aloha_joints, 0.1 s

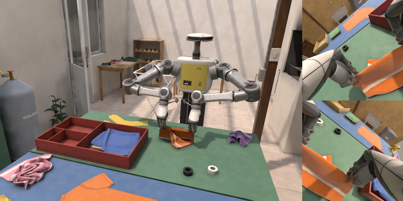R joints 55 50 -68 126 39 -87 84, 575 -134 923, -14 -1 -99, 99 1 -14, 0, tips 17 39 134, 25 51 135, 6 52 136, -11 51 132. L joints 72 44 -87 122 44 -81 100, 575 56 924, -14 0 -99, -99 0 14, 0, tips 16 -37 134, 25 -52 135, 2 -52 135, -11 -50 131. Torso joints 749. Base. Camera 1872 161 1595, -90 -27 -34, -29 96 2
[1.264, 0.769, -1.510, 2.135, 0.761, -1.420, 1.747, 0.00, 0.016, -0.037, 0.134, 0.025, -0.052, 0.135, 0.002, -0.052, 0.135, -0.011, -0.050, 0.131, 0.957, 0.878, -1.191, 2.192, 0.687, -1.511, 1.463, 0.00, 0.017, 0.039, 0.134, 0.025, 0.051, 0.135, 0.006, 0.052, 0.136, -0.011, 0.051, 0.132, 0.749, 0.000, 0.000, 0.000]

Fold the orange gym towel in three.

[1.259, 0.760, -1.508, 2.087, 0.771, -1.392, 1.717, 0.00, 0.020, -0.071, 0.119, 0.020, -0.033, 0.126, 0.005, -0.042, 0.129, -0.011, -0.051, 0.132, 0.956, 0.869, -1.186, 2.145, 0.697, -1.478, 1.437, 0.00, 0.021, 0.072, 0.118, 0.020, 0.034, 0.126, 0.005, 0.041, 0.130, -0.011, 0.052, 0.132, 0.749, 0.000, 0.000, 0.000]
